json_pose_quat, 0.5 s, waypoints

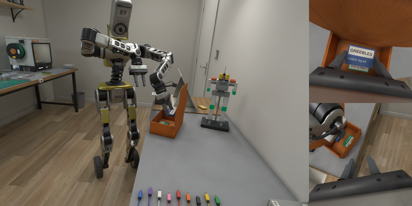R 434 35 233, 53 0 -85, 0 -100 0, 37. L 618 149 112, 34 32 -88, 69 -72 0, 78. Base. Camera 1433 -382 488, -84 44 -33, 44 89 6
{"right": {"position": [0.434, 0.035, 0.233], "rotation": [0.000, -0.961, -0.002, -0.276], "gripper": 0.037}, "left": {"position": [0.618, 0.149, 0.112], "rotation": [0.090, -0.900, -0.363, -0.224], "gripper": 0.078}, "base": [0.000, 0.000, 0.000]}

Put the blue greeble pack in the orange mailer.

{"left": {"position": [0.626, 0.157, 0.091], "rotation": [0.089, -0.901, -0.359, -0.225], "gripper": 0.070}}
